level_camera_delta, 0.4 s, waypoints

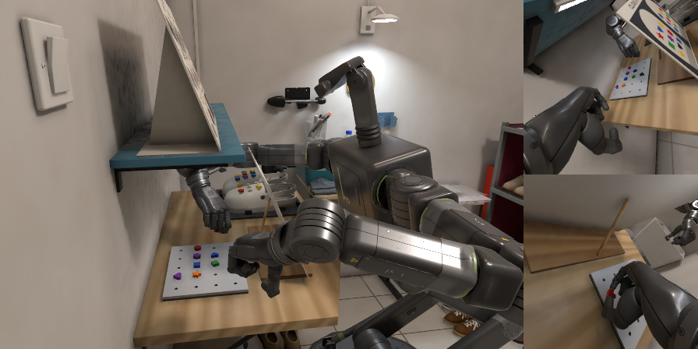R -131 471 970, -1 100 -6, 69 -4 -72, 6, tips 18 31 106, 18 60 108, 7 44 67, -10 41 59, -22 41 54. L -18 385 592, -19 96 19, 66 27 -70, 23, tips 16 -20 106, 16 -73 107, 6 -44 74, -10 -40 66, -21 -39 59. Base. Camera 514, 0 29 96, 100 1 0

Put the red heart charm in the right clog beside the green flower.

R524485582487556506497t500501500i501496499m500500500r500500500l501499501 L500500500500500500501t501501500i500500500m500500500r500500500l500500500 B500500500
